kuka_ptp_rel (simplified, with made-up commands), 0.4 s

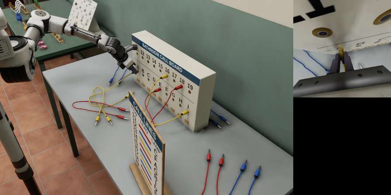R joints -63 99 108 110 -65 -50 -58, 814 85 103, 52 -1 -85, -3 -100 -1, 14. Torso joints 686. Base. Camera 153 -1014 885, 44 66 -60, 82 -57 -2

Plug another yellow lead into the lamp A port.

GRIP(31.7)
